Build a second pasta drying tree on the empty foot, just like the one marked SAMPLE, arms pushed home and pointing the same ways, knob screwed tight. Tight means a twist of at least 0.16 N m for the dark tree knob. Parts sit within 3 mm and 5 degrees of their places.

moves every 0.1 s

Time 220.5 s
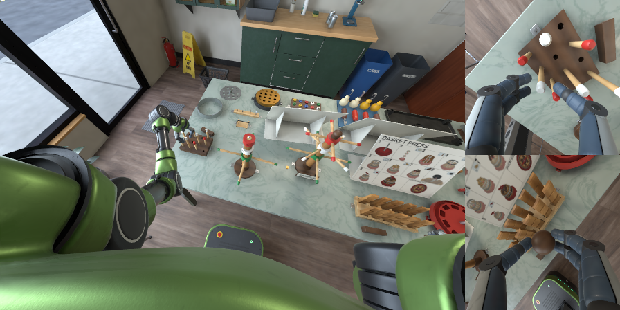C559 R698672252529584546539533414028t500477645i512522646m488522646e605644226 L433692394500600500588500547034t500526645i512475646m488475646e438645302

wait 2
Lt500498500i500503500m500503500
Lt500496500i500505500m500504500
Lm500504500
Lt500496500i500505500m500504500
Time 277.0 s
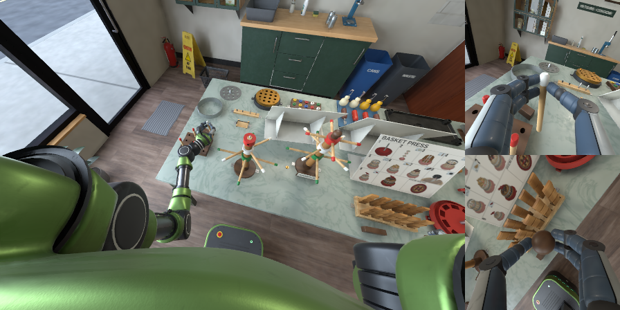C559 R698672253529584546539533414028t500477645i512522646m488522646e605644227 L468677406512517598598482491008t500514645i512489647m488490647e449656268

L534484495469515467500
L535486495467515467500
L535487494466515468500
L535487493465515468500
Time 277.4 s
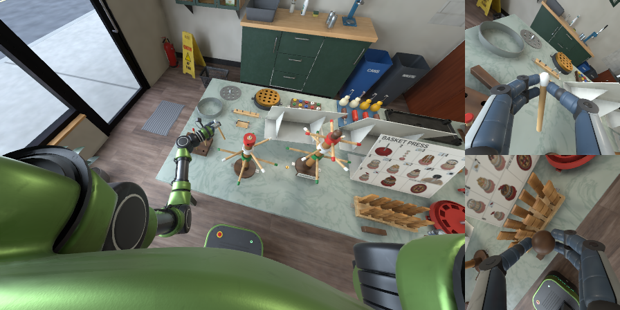C559 R698672253529584546539533414028t500477645i512522646m488522646e605644227 L480672404538542582582444490008t500514645i512489647m488490647e449656274

L536487492465516469500
L537488489464516470500
L537489486465515471500
L534491480471512477500
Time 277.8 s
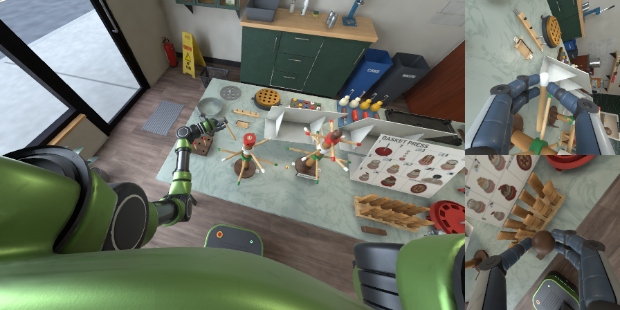C559 R698672253529584546539533414028t500477645i512522646m488522646e605644226 L494669400568552552557418507008t500514645i512489647m488490647e449653283

L528493475480508484500
L520496475489504492500
L514498478
L507499486
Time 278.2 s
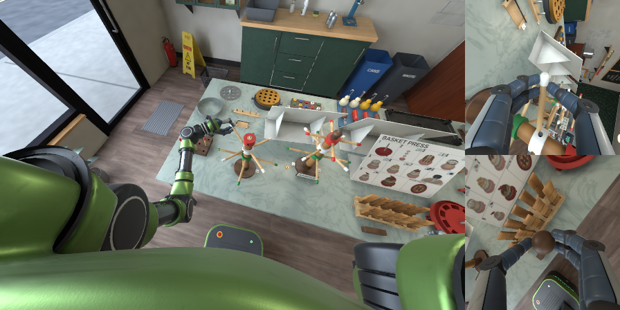C559 R698672252529584546539533414028t500477645i512522646m488522646e605644226 L502667392578550538546414520008t500514645i512489647m488490647e450654281

hold
hold
hold
hold
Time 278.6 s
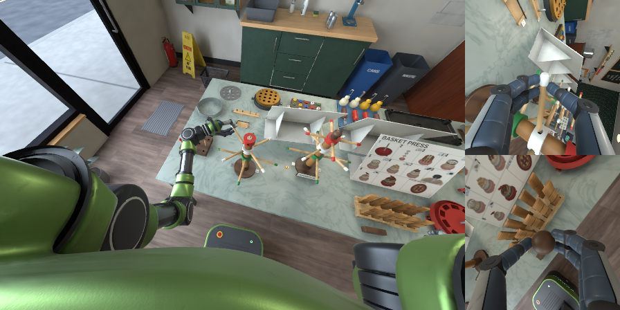C559 R698672253529584546539533414028t500477645i512522646m488522646e605644226 L503667391578550538546414520008t500514645i512489647m488490647e450654280

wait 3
L498499499
L498499499
hold
hold
L500500499499499499500
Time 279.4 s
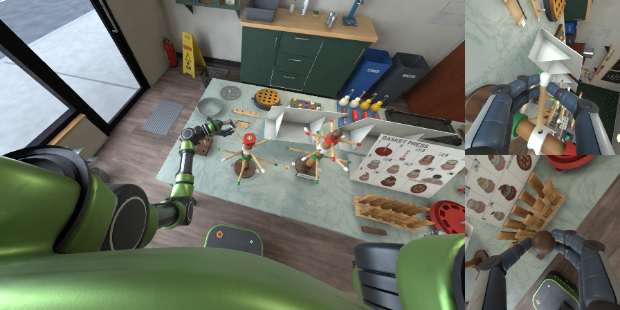C559 R698672253529584546539533414028t500477645i512522646m488522646e605644226 L503667391578550538546414520008t500514645i512489647m488490647e450654280

L502501498498499498500
L503501496
L503501494
hold
